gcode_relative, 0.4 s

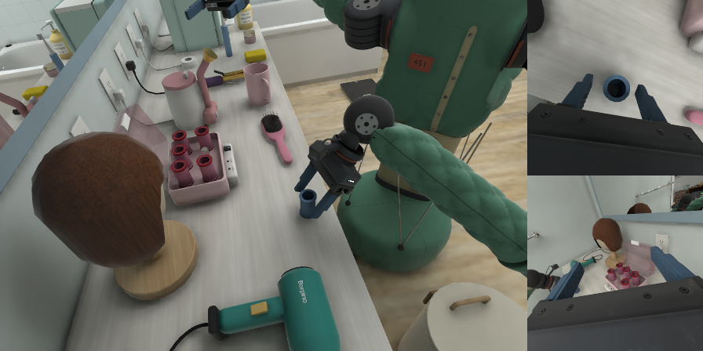R 488 -494 1166, 97 24 -7, 24 -97 -5, 110. L 679 -101 888, 47 -32 -82, -57 -82 0, 70. Camera 1029 98 1384, -52 -47 -72, -59 80 -10

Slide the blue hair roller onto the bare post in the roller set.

T2 G91 G1 X0.4 Y-0.3 Z-0.4 A-0.1 B-0.3 C0.0 S0.9
